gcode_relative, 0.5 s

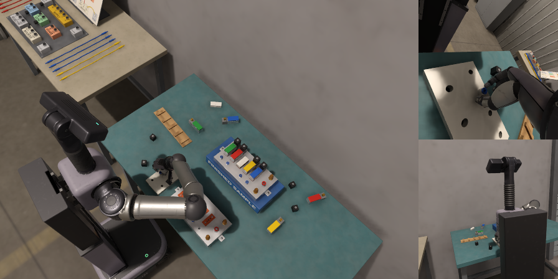R 317 -15 881, 0 0 -100, -47 88 0, 14, tips 13 20 105, 13 58 105, 5 37 62, -8 34 55. Base. Camera 65 -663 2323, 33 39 -86, 81 -59 4

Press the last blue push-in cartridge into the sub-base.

G91 G1 X0.3 Y0.1 Z0.5 A0.0 B0.0 C0.0 S2.5
M100 (thumb) 0.1 8.5 0.0
M100 (index) 1.2 -8.4 0.1
